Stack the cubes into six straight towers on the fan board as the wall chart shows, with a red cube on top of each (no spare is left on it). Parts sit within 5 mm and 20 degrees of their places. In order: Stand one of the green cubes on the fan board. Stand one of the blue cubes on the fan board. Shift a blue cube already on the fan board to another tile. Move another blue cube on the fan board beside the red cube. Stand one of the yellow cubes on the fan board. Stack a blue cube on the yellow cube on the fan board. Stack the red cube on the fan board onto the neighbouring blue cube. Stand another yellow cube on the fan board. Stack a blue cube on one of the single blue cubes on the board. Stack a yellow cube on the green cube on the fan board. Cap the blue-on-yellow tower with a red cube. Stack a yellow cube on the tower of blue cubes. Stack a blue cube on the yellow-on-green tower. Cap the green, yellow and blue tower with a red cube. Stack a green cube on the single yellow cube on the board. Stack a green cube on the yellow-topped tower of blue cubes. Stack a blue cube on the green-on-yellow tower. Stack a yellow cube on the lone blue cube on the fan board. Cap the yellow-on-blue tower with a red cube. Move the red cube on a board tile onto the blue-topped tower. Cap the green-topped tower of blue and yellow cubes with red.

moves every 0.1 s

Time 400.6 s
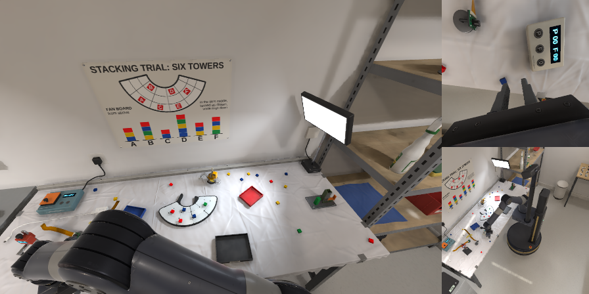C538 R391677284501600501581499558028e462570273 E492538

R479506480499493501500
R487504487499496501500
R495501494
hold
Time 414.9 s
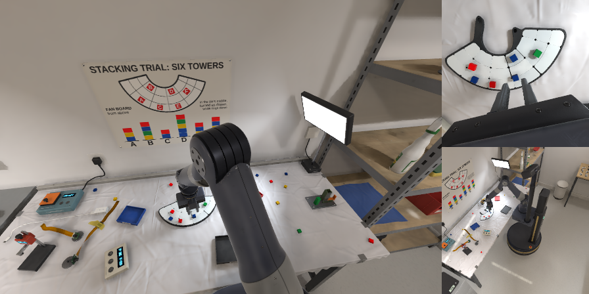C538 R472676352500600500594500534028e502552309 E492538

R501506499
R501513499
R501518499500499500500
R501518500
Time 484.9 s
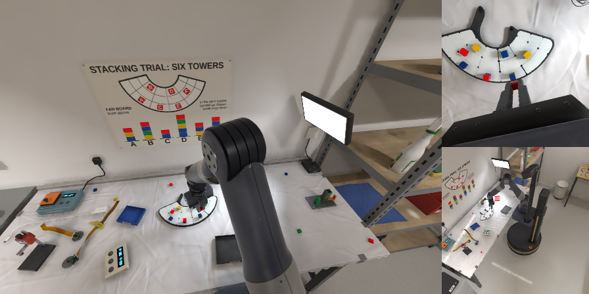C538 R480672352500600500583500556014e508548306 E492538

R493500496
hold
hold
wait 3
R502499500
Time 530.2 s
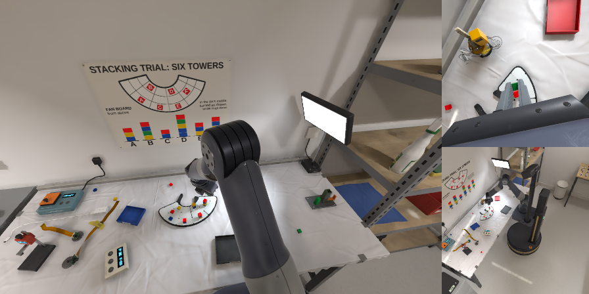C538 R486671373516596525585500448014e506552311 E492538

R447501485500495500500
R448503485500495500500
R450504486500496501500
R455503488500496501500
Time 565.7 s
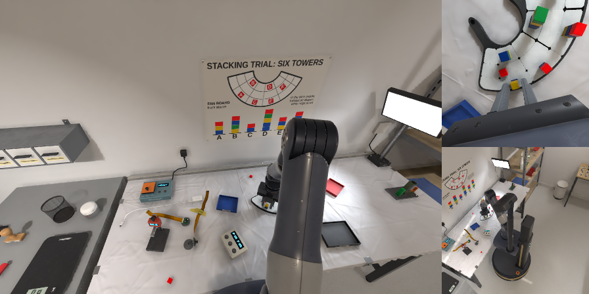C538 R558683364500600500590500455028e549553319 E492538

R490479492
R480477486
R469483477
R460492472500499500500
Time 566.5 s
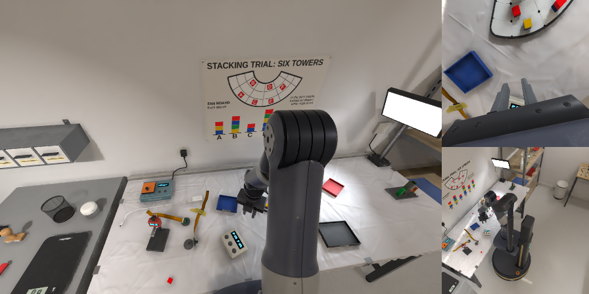C538 R531673345501600501590500456028e533541304 E492538

R456499469
R457499470500499501500
R456499469
R456500469
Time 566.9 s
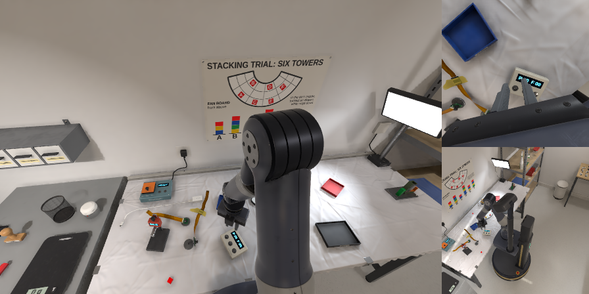C538 R512673332501600501591499458028e523538297 E492538

R456500469
R457500469499499501500
R457500469
R456500469
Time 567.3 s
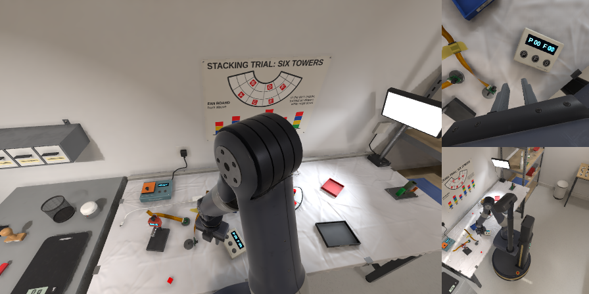C538 R493673318501600500591499458028e513538290 E492538

R456501469
R456504469499499501500
R456506470
R457508470
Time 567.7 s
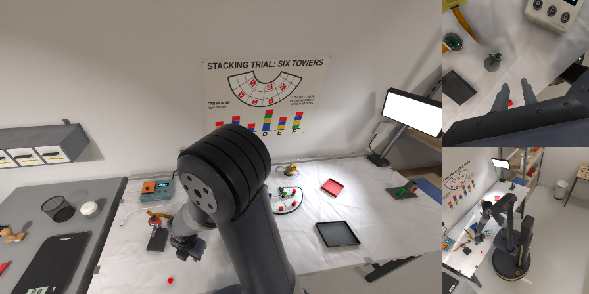C538 R474675305501600500591499459028e502539284 E492538

R460508472500499501500
R464508474
R473505481
R483503488
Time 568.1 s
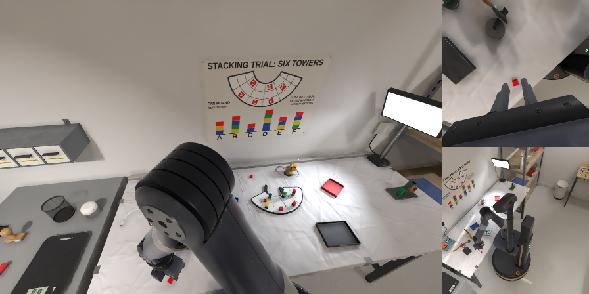C538 R460678295501600501592500460028e492543279 E492538

R493501495
hold
hold
hold
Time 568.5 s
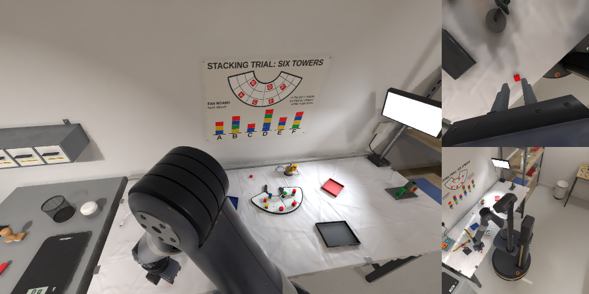C538 R457678293500600500592500460028e491544279 E492538

hold
hold
R501500501
hold
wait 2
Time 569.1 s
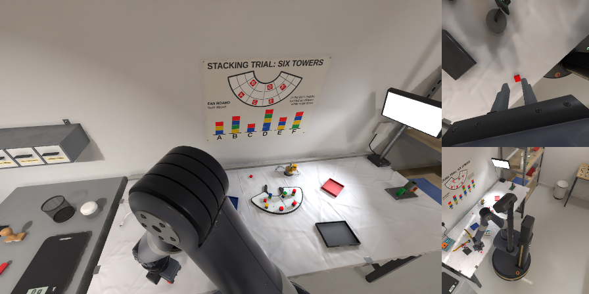C538 R458678293500600500592500460028e491544279 E492538

R502505498
R503512497500499500500
R503517497
R503518498
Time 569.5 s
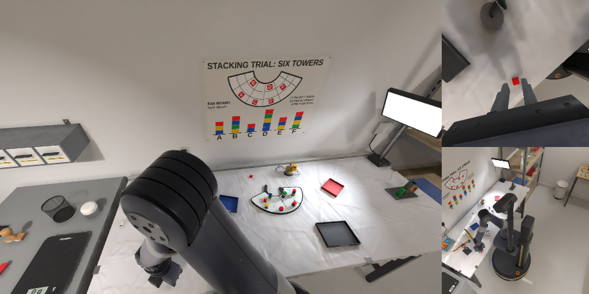C538 R458684292500600500592500461028e487546280 E492538

R502514498
R501509499
R501505500
R501502500
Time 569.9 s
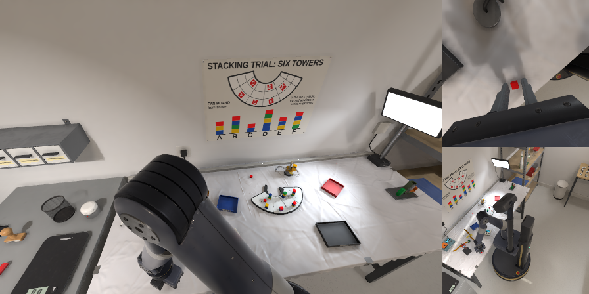C538 R458688292500600500592500461028e483549281 E492538

R501501500
hold
hold
R500499500500499500472
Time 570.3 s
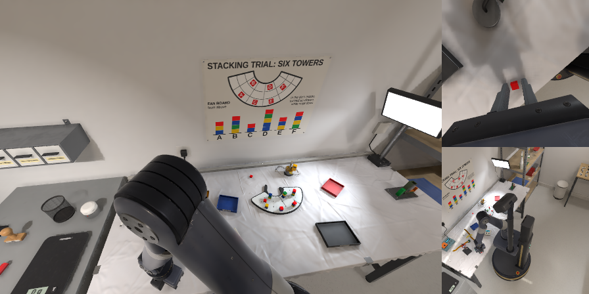C538 R458688292500600500592500461026e483550282 E492538

hold
hold
hold
hold
hold
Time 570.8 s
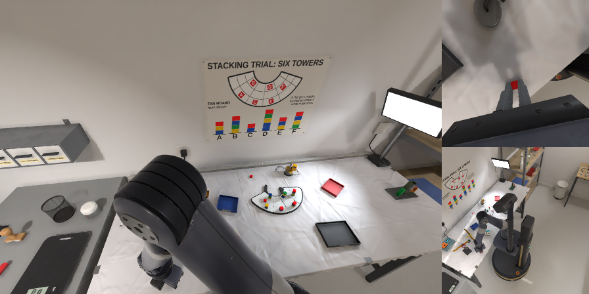C538 R458688292500600500592500462014e483550282 E492538

R502493500
R504486502
R514481509500501501500
R525480518
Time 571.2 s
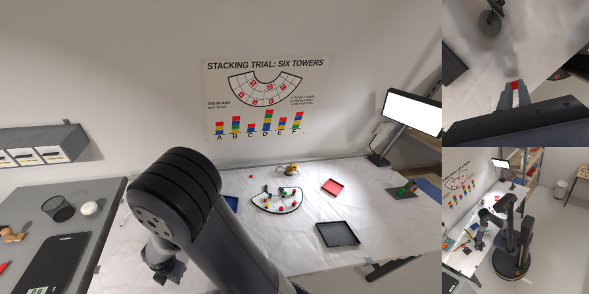C538 R463682295500600500592501461014e489546281 E492538

R534481525
R539484528500501499500
R542485530
R543486531
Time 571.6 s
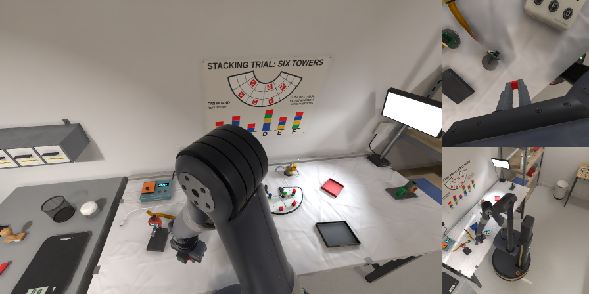C538 R479675307499600499592500460014e503539285 E492538

R543490531
R544494532501501499500
R544497531
R545498531
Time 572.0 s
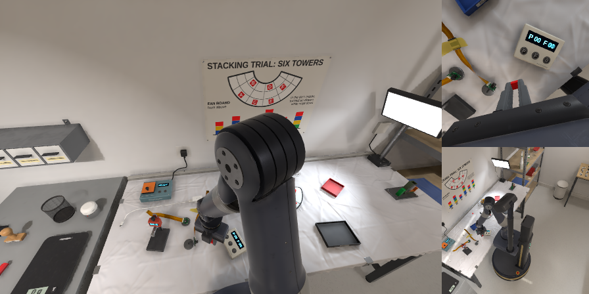C538 R498673320500600500591500459014e515537290 E492538

R545499532500501499500
R544499532
R544499532501501499500
R544498531
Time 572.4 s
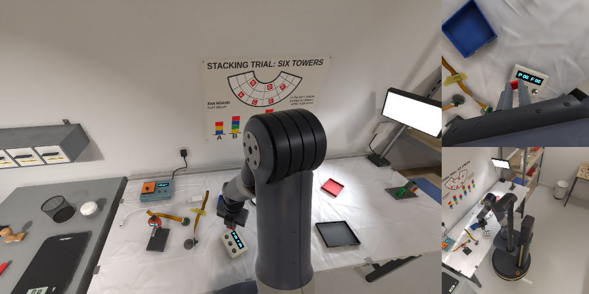C538 R516672334500600500591500458014e525538297 E492538

R545498532
R544499531500501499500
R544499531
R544499532
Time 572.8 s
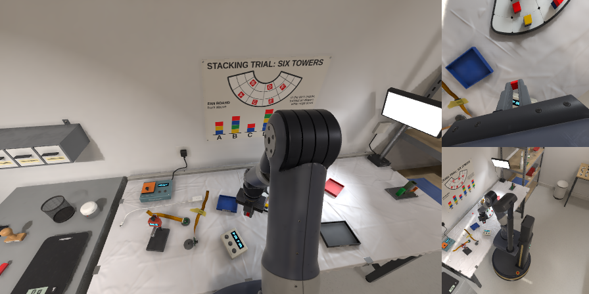C538 R535671347500600500590500457014e534540303 E492538

R544499532500501500500
R544500531
R542500529501501499500
R536501526
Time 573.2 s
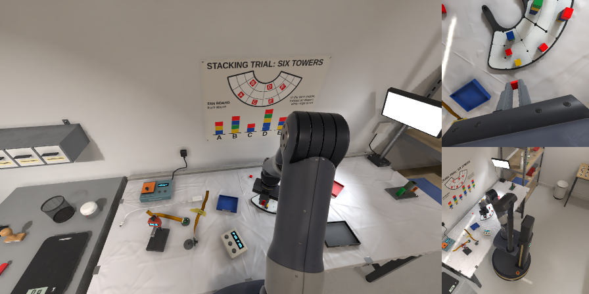C538 R553671360499600500590500455014e544545309 E492538

R526501519
R516500511
R508499504
R502500501
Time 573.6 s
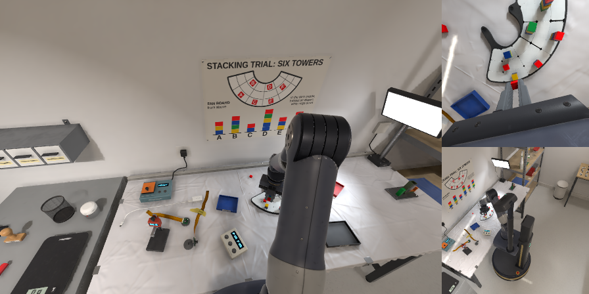C538 R559672364500600500590500456014e548547312 E492538

hold
hold
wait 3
R499499499
hold
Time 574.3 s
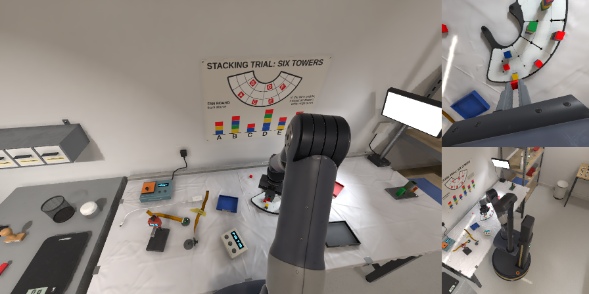C538 R558672364500600500590500455014e548547313 E492538

hold
hold
R500506499
R500513499
R500517498
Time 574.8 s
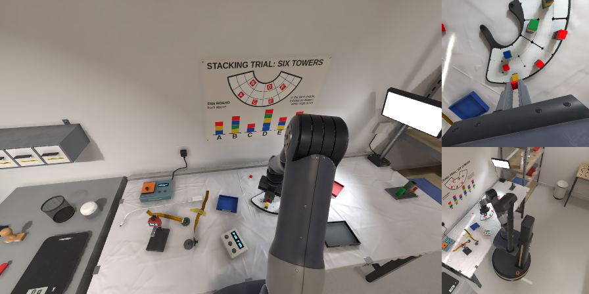C538 R558675364500600500590500456014e548549314 E492538

R500517499
R500514499
R501509500
R500505499
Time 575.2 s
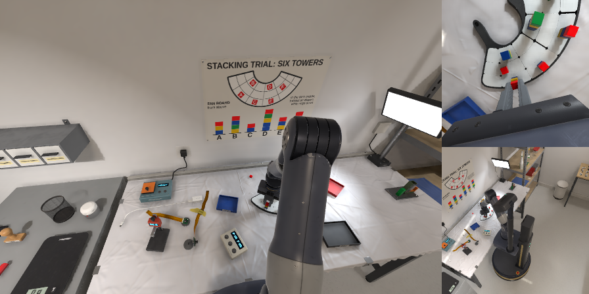C538 R558681364500600500590500456014e549552318 E492538

R500503499
hold
R500500500500500500514
hold
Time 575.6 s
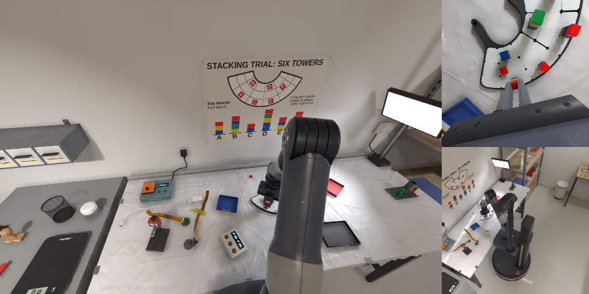C538 R558682364500600500590500455015e549553319 E492538

hold
hold
hold
hold
R501493499
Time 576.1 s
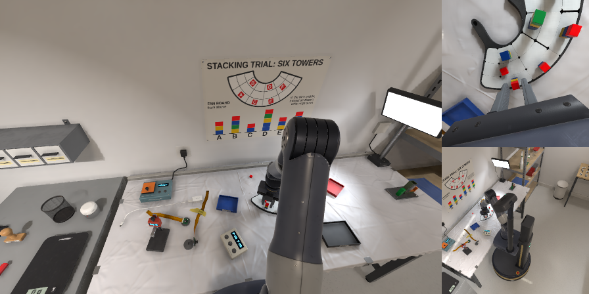C538 R558682364500600500590500456028e549553319 E492538

R501486501
R500484510500499500500
R500486520500497500500
R500494521500497500500
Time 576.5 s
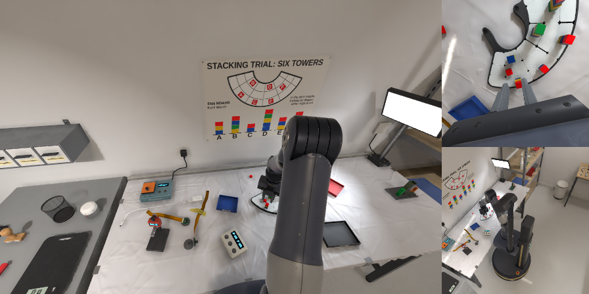C538 R558676369500600500590500457028e548551317 E492538

R500502515500498500500
R501503508
hold
hold
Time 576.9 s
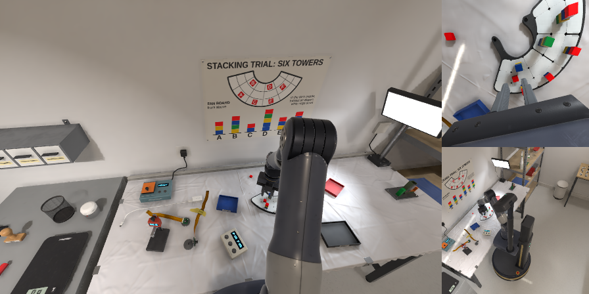C538 R559676373500600500591500459028e548553320 E492538

hold
R499506498500499500500
R499512498
R499516498500499500500
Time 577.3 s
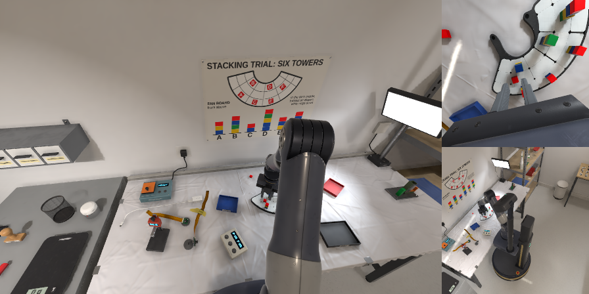C538 R558680373500600500592500460028e548555321 E492538

R499517498500499500500
R499514498500499500500
R500509500
R500505500
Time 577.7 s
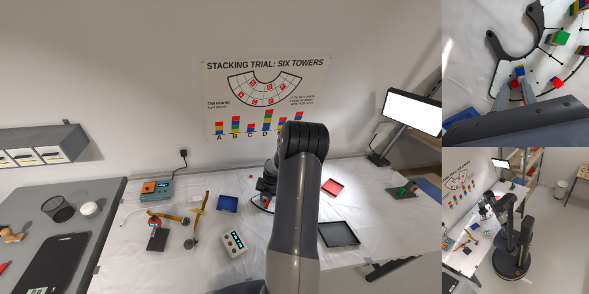C538 R558686372500600500592500461028e549558324 E492538

R500503499
R500501499
hold
R501499500500500500472
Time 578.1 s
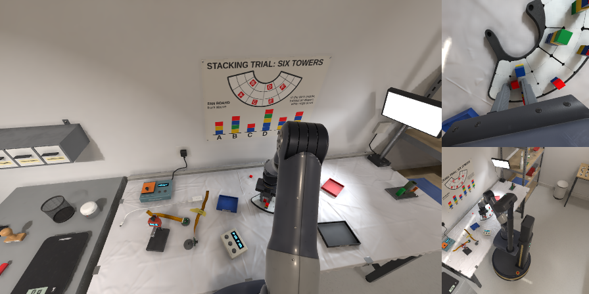C538 R558686372500600500592500461028e549559325 E492538

hold
hold
hold
hold
hold
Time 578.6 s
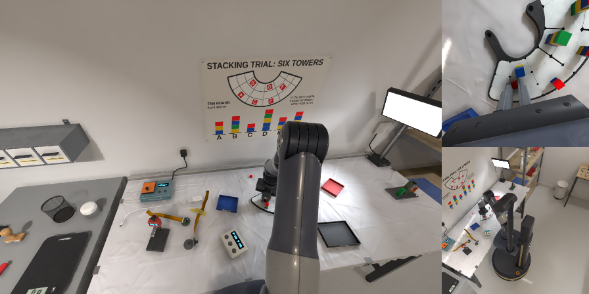C538 R558686372500600500592500461014e549559325 E492538

R500495499
R500488499
R502477501
R505470503500501500500
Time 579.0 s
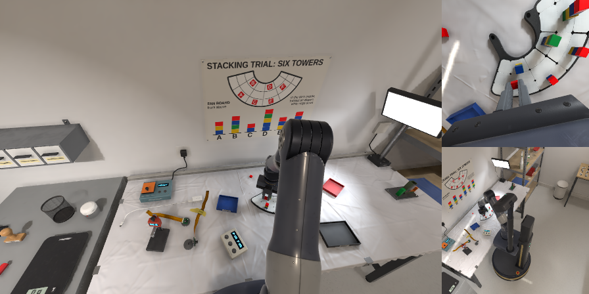C538 R559679373500600500592500461014e549556322 E492538

R512470508500503500500
R517474512500505500500
R515482511
R509490507500502500500
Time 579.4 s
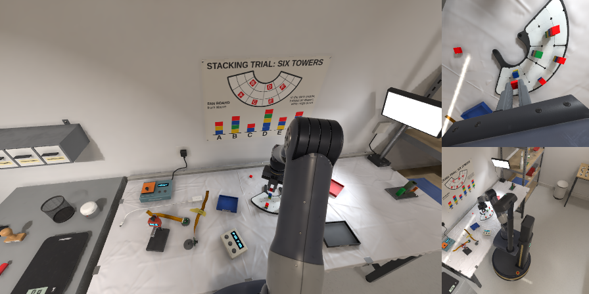C538 R565670377500600500590500456014e550553318 E492538

R505495503
hold
hold
hold
R500506499
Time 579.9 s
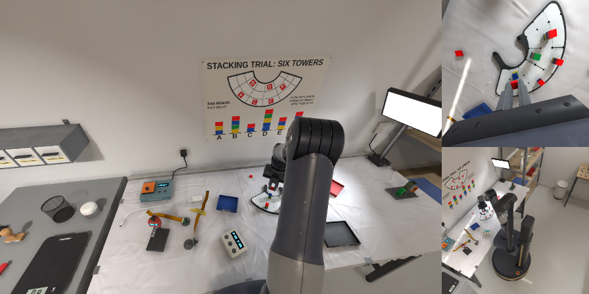C538 R565669378500600500590500455014e551553318 E492538

R500513499
R499518499
R499518499
R500514499
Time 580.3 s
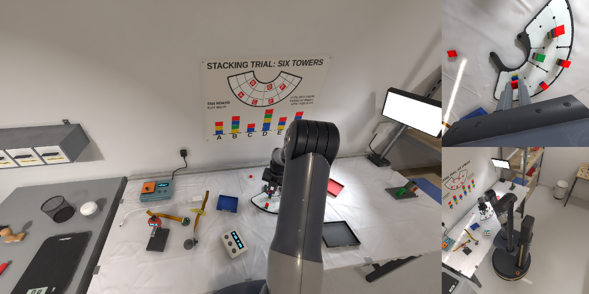C538 R565676378500600500590500456014e551556322 E492538

R500509499
R500505499
R500503500
hold
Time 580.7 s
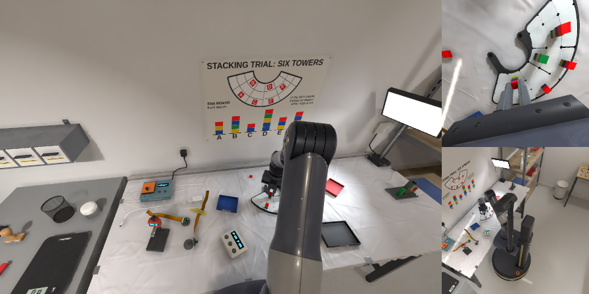C538 R565679378500600500590500456014e552558323 E492538

R500500499500501500514
R500500499
hold
hold
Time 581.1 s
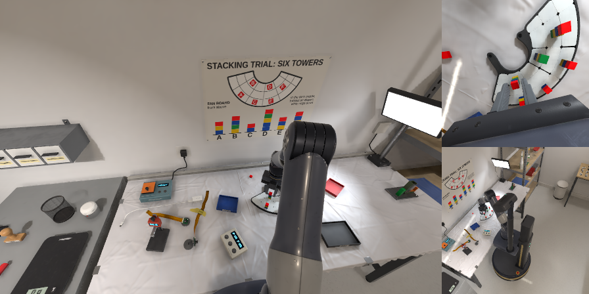C538 R565679378500600500589500455028e552558323 E492538

hold
hold
R500493499
R499486501
R495480510501501500500
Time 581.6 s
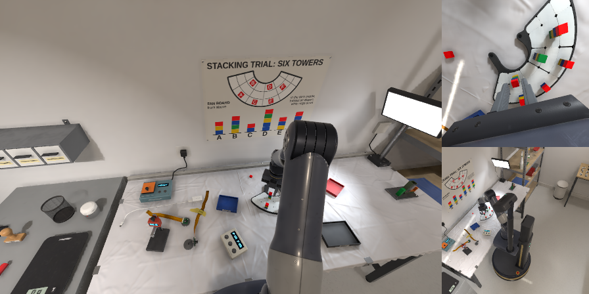C538 R565677378500600500589500455028e551557322 E492538

R489478522500502500500
R483487534500504500500
R479500542500505501500
R478507546500505501500
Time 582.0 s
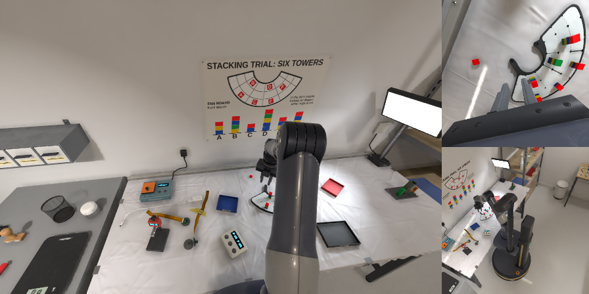C538 R558671392500600500587500450028e548561327 E492538

R478509546500505500500
R479511542501504500500
R481513537501504500500
R487510526501503500500
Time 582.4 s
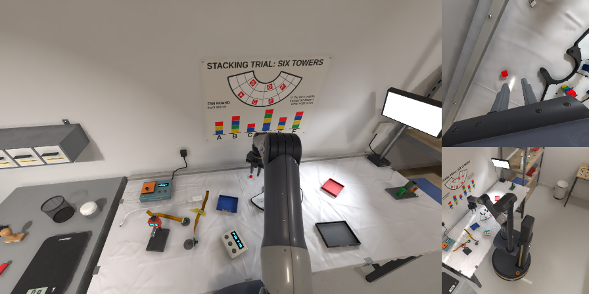C538 R549676411500600500583500444028e543576338 E492538

R492506515
R497502507501501500500
hold
hold
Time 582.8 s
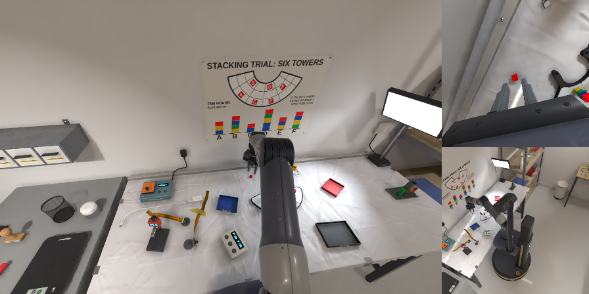C538 R547678415500600500582500443028e542581340 E492538

hold
hold
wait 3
R500505499
R500512500
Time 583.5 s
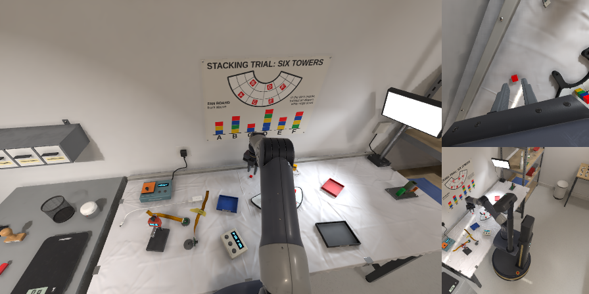C538 R547680415500600500582500443028e542581341 E492538

R500517500
R500517500
R500514499
R500509499
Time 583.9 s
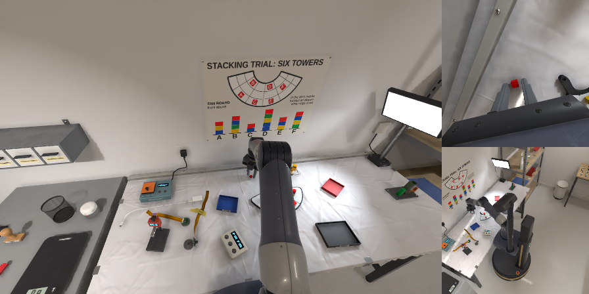C538 R547687415500600500582500443028e542585343 E492538

R500505499
R500503500
hold
hold
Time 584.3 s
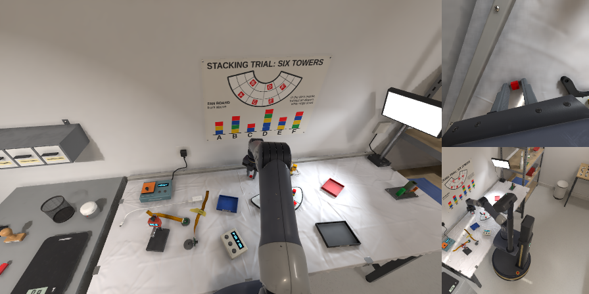C538 R547688416500600500582500443028e542586343 E492538

R500499499500500500472
hold
hold
hold
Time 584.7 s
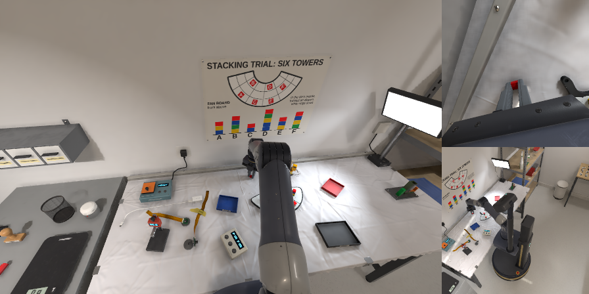C538 R547688416500600500582500443014e542586343 E492538

hold
hold
R501493499
R502485497
R510478490500503500500
